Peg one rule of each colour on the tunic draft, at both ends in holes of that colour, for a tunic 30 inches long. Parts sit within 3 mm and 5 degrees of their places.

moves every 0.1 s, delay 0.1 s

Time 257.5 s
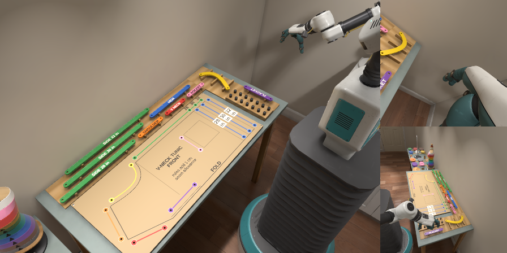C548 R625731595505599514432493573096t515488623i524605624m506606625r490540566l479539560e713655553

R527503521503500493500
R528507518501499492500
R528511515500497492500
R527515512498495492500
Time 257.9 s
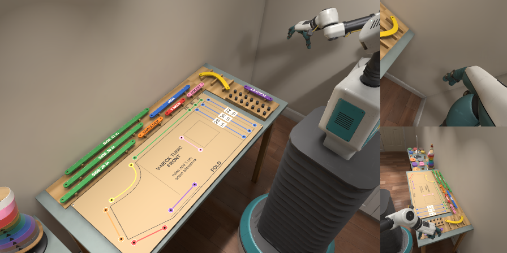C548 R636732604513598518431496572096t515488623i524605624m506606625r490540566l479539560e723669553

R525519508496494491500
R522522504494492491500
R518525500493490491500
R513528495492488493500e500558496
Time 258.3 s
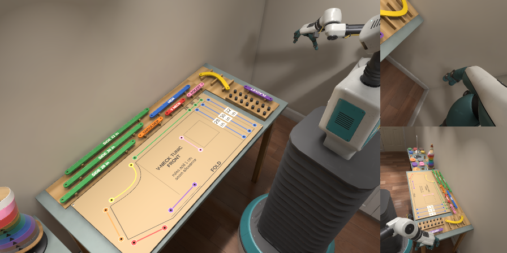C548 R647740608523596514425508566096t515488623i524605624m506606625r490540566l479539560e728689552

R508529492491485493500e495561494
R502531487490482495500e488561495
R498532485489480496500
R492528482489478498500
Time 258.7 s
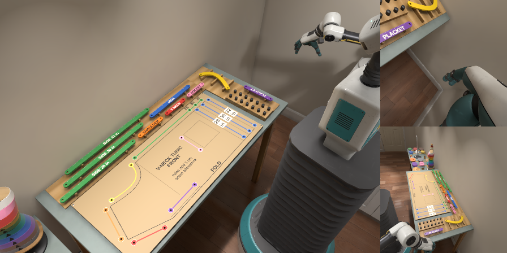C548 R652753605529595507415522548096t515488623i524605624m506606625r490540566l479539560e727711550

R487528480489476500500
R482526478490475501500
R479523477491474503500
R476520476492474505500
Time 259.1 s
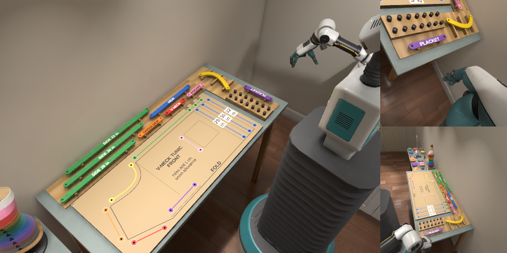C548 R647764597528596502405528515096t515488623i524605624m506606625r490540566l479539560e718731548

R475517476493474506500
R473514476494474507500
R473511476494475508500
R473508477495477508500
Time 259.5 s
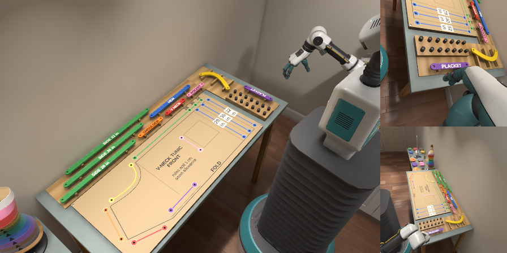C548 R637772588520598501404520478096t515488623i524605624m506606625r490540566l479539560e706744545

R475506479496478509500
R476504481497480509500
R479502482497482508500
R482501484498485507500
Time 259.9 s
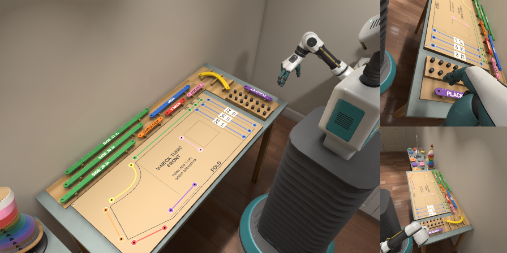C548 R627775580508600500414507449096t515488623i524605624m506606625r490540566l479539560e694752542

R484500487499488506500
R487500490499490505500
R491499492499493504500
R495498495499496502500
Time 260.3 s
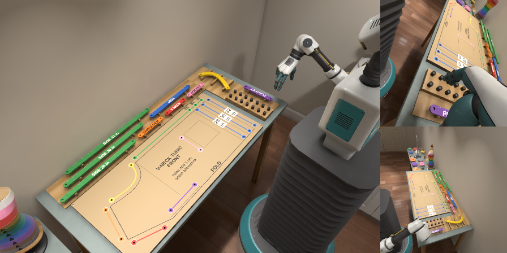C548 R620776574500600498425498434096t515488623i524605624m506606625r490540566l479539560e687755540

R498498497500498501500
hold
hold
hold
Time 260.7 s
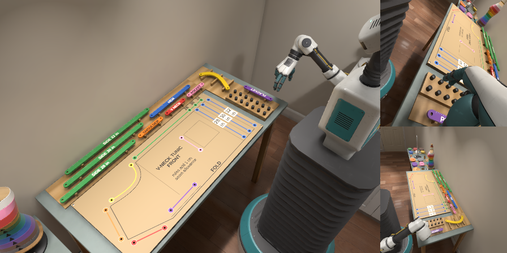C548 R619776573497600498428496431096t515488623i524605624m506606625r490540566l479539560e686756540

hold
R499498498
hold
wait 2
R501507500t500510501i500486501m500489500
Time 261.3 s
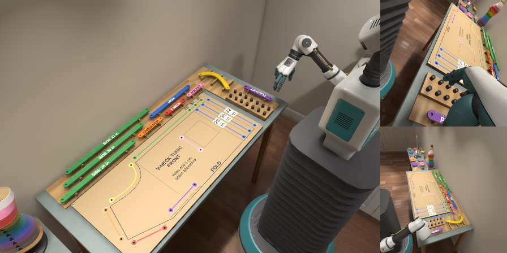C548 R619776573498600498428497431096t515488623i524605624m506606625r490540566l479539560e686756540

R502516502t500512501i500485501m500488500
R504526504500501500500t500513501i500487500m500488500
R504530505t500512500i500489500m500488500
R504527504t500513500i500488500m500488500
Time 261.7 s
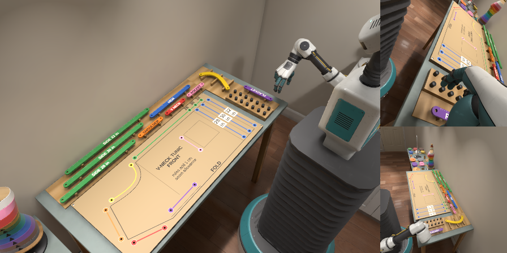C548 R620783574497600497427496431076t515501624i524590625m506594625r490540566l479539560e686757538

R502519502t500512500i500488500m500488500
R501509501t500512500i500488500m500488500
Rt500511500i500495500m500488500
Rt500509500i500495500m500495500
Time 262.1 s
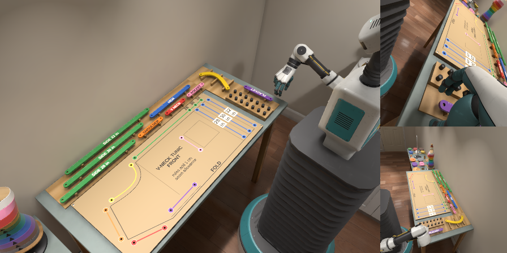C548 R621791576497600497427496431046t515515624i524575626m506578625r490540566l479539560e685759536

Rt500502500i500497500m500495500
Rt500503500
Rt500504499i500497499m500495499l500500499
Rt500503500i500498500m500498500l501500500 B503500502
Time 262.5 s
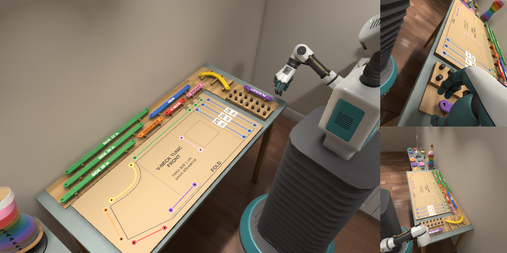C548 R621791576497600498427496431035t515521624i524571625m506572625r490540566l479539560e685759536

Rt500501500i500501500 B512499510
Ri500501500m500501500 B523497519
Rt500499500i500501500 B533496527
B537496531
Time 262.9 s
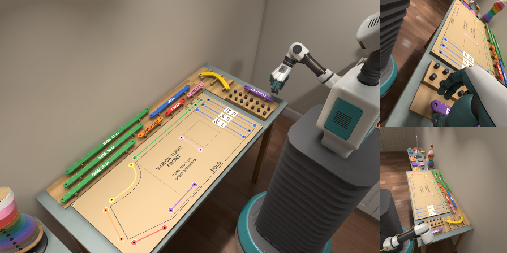C548 R613790579497600498430497429032t515523624i524571625m506570625r490540566l479539559e680759541

B537496530
B530497524
B520498516
hold
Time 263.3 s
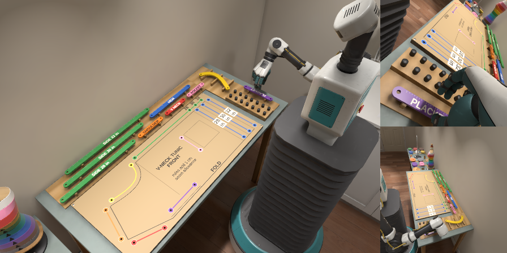C548 R593791589498600497436496423033t515523624i524571625m506571625r490540566l479539559e664759555

hold
hold
hold
hold
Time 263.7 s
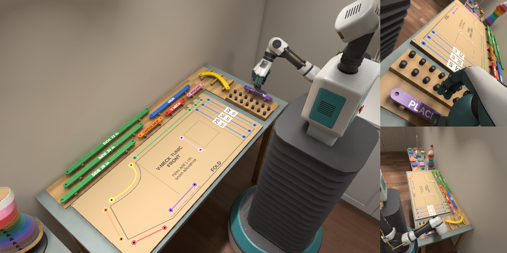C548 R594790588497600498436497423033t515523624i524571625m506571625r490540566l479539559e663759557

hold
hold
hold
hold
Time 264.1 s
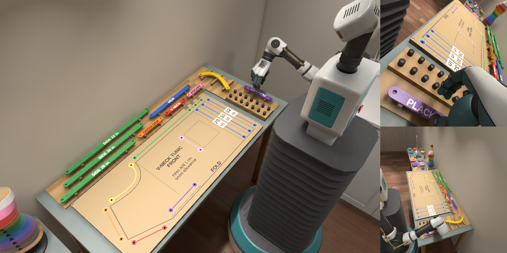C548 R593791589498600497436496423033t515523624i524571625m506571625r490540566l479539559e662759557

R501507498
R500518499
R500526500
R500527500500499500500
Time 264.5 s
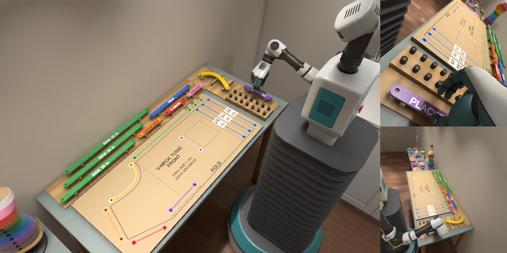C548 R593795589498600497436496423033t515523624i524571625m506571625r490540566l479539559e661760556

R500524499
R500519499
R500509499
hold
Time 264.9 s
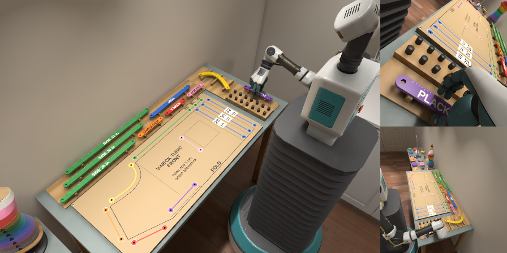C548 R593805589498600497437496423033t515523624i524571625m506571625r490540566l479539559e659762553

R500499499
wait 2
Rt500505500i500495500m500496500
hold
Ri500495500m500496500
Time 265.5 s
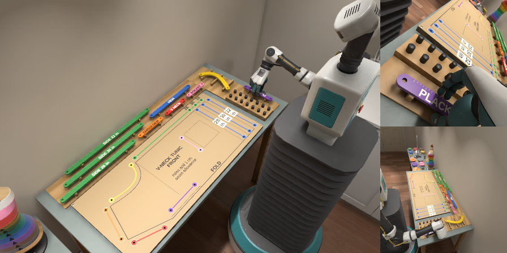C548 R593805589498600497437496423029t515525624i524569625m506569625r490540566l479539559e659762552

Rt500504500i500495500m500496500
Rt500504500i500495500m500496500
Rt500501500i500497500m500496500
Ri500499500m501500500
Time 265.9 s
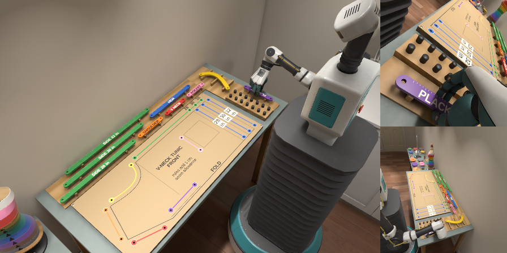C548 R593805589498600497437496423021t515528625i524564626m506565625r490540566l479539559e659762552

Rt501507498i499497499m500498499r500500499l500500499
Rt501513496i499494498m500496498r500500497l500500497
Rt501516496i499493498m499494498
Rt501514496r500500497
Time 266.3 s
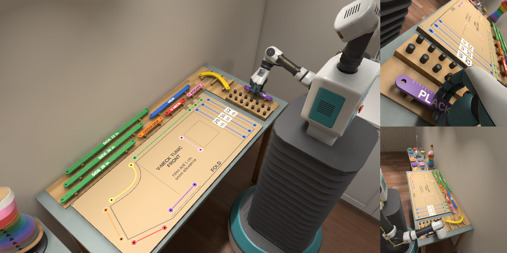C548 R593805589498600497437496422020t515529624i524564626m506564625r490540564l479540558e659762553

Ri499492498m500493498r500500497l501501498
Rl501501498
Rr500500497l500501498
R500492499
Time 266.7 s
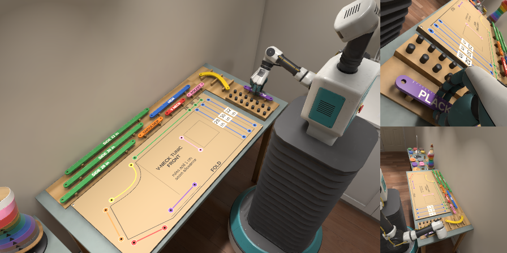C548 R593805589498600497437496423019t515529624i524563626m506564625r490540561l479540555e659762553

R500482499r500501497l500500498
R500472499
R500466499501501500500r500501498l500501498
R500471499500505500500
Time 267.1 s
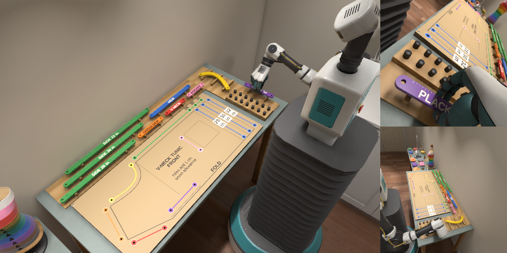C548 R593798589498600497437496423019t515529624i524563626m507564625r490541558l479541553e660761554

R500483498500512500500t502514496r500501498l500501498
R500494498500517500500
R500498498500520500500
R500498499500520500500r499502499
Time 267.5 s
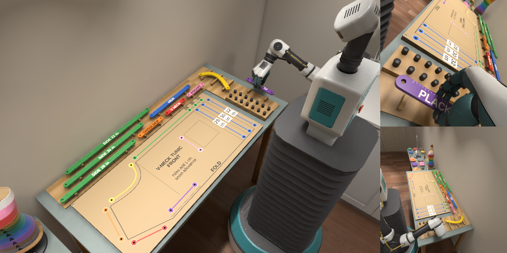C548 R593792589498600498425497434019t515529624i524563626m507564625r490542556l478542551e666759556

R500498499500520500500
R500498499500520501500
R499498498500520501500
R500498499500521500500
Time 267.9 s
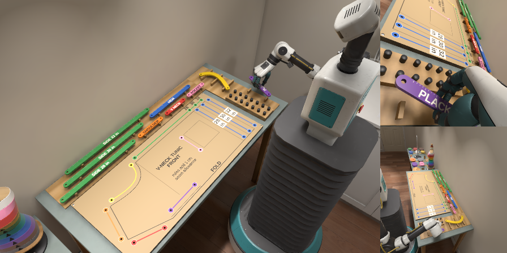C548 R593792589497600499409496458019t515529624i524563626m507564625r490543555l478542551e674759553

R499498499500520500500
R499498499500520500500
R499498498501520500500
R500498499501520500500
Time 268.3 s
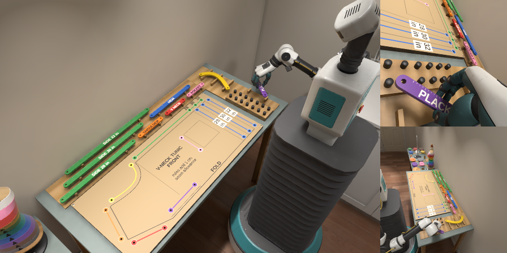C548 R593792589496600499401496485019t515529624i524563626m507564625r490543556l478542551e680760549

R500497499500520500500
R499497499500520500500
R499498499500520500500
R499498499500520500500
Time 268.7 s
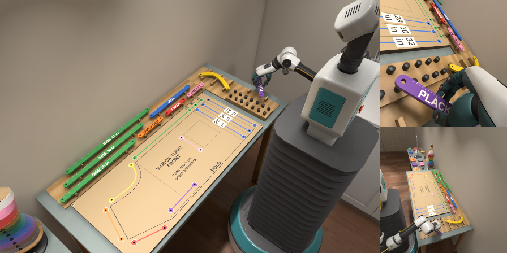C548 R593791589496600500400496509019t515529624i524563626m507564625r490543556l478542551e681763543

R499498499500520500500
R499498498501520499500
R499498498501521499500
R499498499500520500500
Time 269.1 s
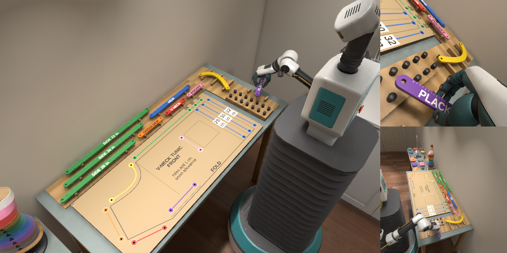C548 R593791589497600502408496540019t515529624i524563626m507564625r490543556l478542551e677768533

R500498499500518500500
R500498499500515500500
R499499499500511499500
R499499499500507499500
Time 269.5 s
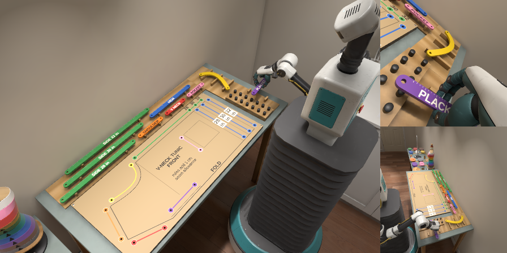C548 R593791588496600502420496560019t515529624i524563626m507564625r490543556l478542551e669772524

R499499499
R500498499501501500500
hold
R499499499
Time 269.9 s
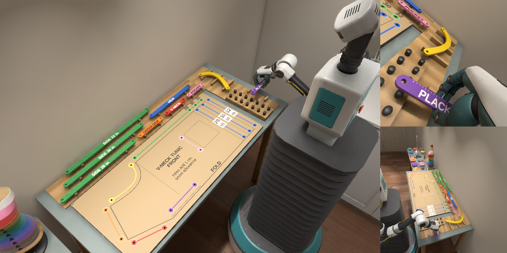C548 R593791589497600503423496564019t515529624i524563626m507564625r490543556l478542551e666773521

hold
B500502500
B499507500
B499512500
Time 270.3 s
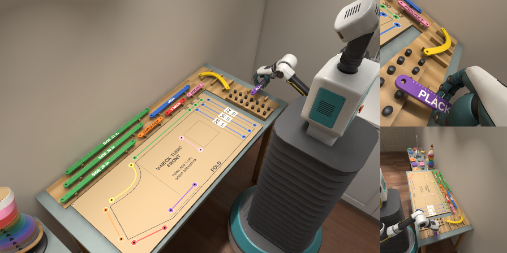C548 R593791588497600503423496564019t515529624i524563626m507564625r490543556l478542551e666773521

B498517500
B497521500
B497526500
Rt502513497m499493497 B497531500
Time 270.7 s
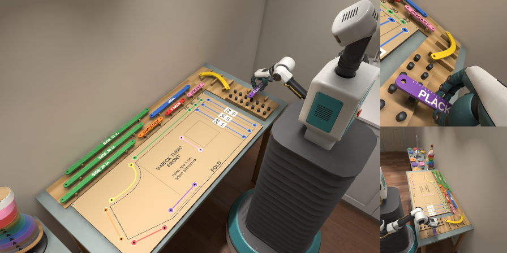C548 R589791582497600503423496564019t515529624i524563626m507564625r490543556l478542551e662773515

B496535500
B495538500
B495542500
B494546501
